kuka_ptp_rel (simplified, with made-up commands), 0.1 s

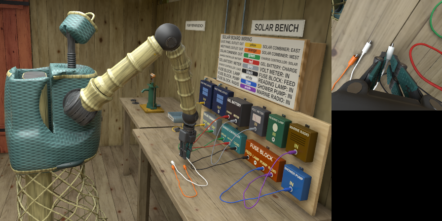R joints 139 20 11 120 139 27 111, 625 -222 54, -2 9 -100, 98 21 0, 13. Torso joints 653. Base. Camera -95 -1675 726, 36 90 -26, 93 -36 5

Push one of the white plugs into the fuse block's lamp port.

PTP_REL {A1 1.07, A2 3.10, A3 1.73, A4 -0.20, A5 -2.23, A6 4.77, A7 -7.51}
GRIP(0.0)
